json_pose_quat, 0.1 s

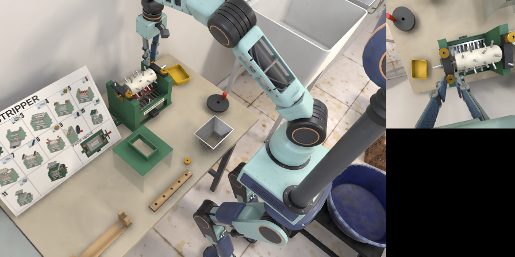R 635 23 946, 0 1 -100, -4 100 1, 23. Base. Camera -7 683 1749, 31 -52 -80, -75 -64 13
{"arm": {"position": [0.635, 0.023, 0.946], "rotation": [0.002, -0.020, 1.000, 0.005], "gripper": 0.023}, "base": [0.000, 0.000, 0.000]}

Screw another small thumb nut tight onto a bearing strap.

{"arm": {"position": [0.635, 0.023, 0.944], "rotation": [0.002, -0.223, 0.975, 0.001], "gripper": 0.033}}
